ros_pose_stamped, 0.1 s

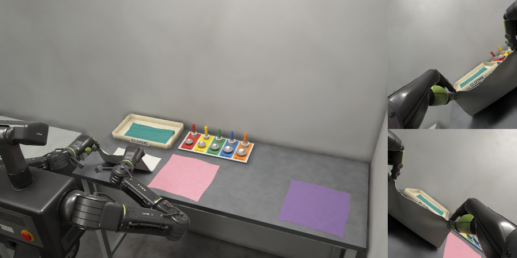R 511 -102 126, 66 10 -75, 74 11 66, 0, tips 14 44 125, 16 57 127, 6 45 63, -10 43 56, -22 42 51. L 512 104 125, 66 -9 -74, -74 9 -67, 0, tips 15 -44 125, 16 -58 127, 6 -45 63, -10 -43 56, -22 -42 51. Base. Camera -594 -854 1172, 76 32 -57, 36 -93 -5
right_pose: {position: {x: 0.5111, y: -0.1021, z: 0.1258}, orientation: {x: 0.610, y: 0.709, z: 0.268, w: 0.233}}
right_gripper: {position: 0.0000}
right_thumb: {thumb_x: 0.0141, thumb_y: 0.0441, thumb_z: 0.1252}
right_index: {index_x: 0.0158, index_y: 0.0567, index_z: 0.1267}
right_middle: {middle_x: 0.0063, middle_y: 0.0452, middle_z: 0.0632}
right_ring: {ring_x: -0.0101, ring_y: 0.0428, ring_z: 0.0557}
right_little: {little_x: -0.0218, little_y: 0.0417, little_z: 0.0508}
left_pose: {position: {x: 0.5122, y: 0.1042, z: 0.1255}, orientation: {x: -0.620, y: 0.698, z: -0.269, w: 0.235}}
left_gripper: {position: 0.0000}
left_thumb: {thumb_x: 0.0149, thumb_y: -0.0439, thumb_z: 0.1252}
left_index: {index_x: 0.0158, index_y: -0.0578, index_z: 0.1267}
left_middle: {middle_x: 0.0064, middle_y: -0.0447, middle_z: 0.0634}
left_ring: {ring_x: -0.0104, ring_y: -0.0433, ring_z: 0.0557}
left_little: {little_x: -0.0218, little_y: -0.0418, little_z: 0.0511}
base: {forward: 0.0000, left: 0.0000, turn_left: 0.000}

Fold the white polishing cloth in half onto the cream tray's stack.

right_pose: {position: {x: 0.5283, y: -0.1029, z: 0.1473}, orientation: {x: 0.615, y: 0.715, z: 0.250, w: 0.218}}
right_gripper: {position: 0.0001}
right_thumb: {thumb_x: 0.0162, thumb_y: 0.0625, thumb_z: 0.1186}
right_index: {index_x: 0.0189, index_y: 0.0380, index_z: 0.1197}
right_middle: {middle_x: 0.0063, middle_y: 0.0451, middle_z: 0.0628}
right_ring: {ring_x: -0.0103, ring_y: 0.0431, ring_z: 0.0554}
right_little: {little_x: -0.0214, little_y: 0.0417, little_z: 0.0508}
left_pose: {position: {x: 0.5292, y: 0.1041, z: 0.1469}, orientation: {x: -0.626, y: 0.705, z: -0.251, w: 0.219}}
left_gripper: {position: 0.0002}
left_thumb: {thumb_x: 0.0169, thumb_y: -0.0625, thumb_z: 0.1182}
left_index: {index_x: 0.0190, index_y: -0.0387, index_z: 0.1197}
left_middle: {middle_x: 0.0063, middle_y: -0.0446, middle_z: 0.0632}
left_ring: {ring_x: -0.0106, ring_y: -0.0437, ring_z: 0.0554}
left_little: {little_x: -0.0213, little_y: -0.0418, little_z: 0.0512}
base: {forward: -0.0001, left: 0.0000, turn_left: 0.000}
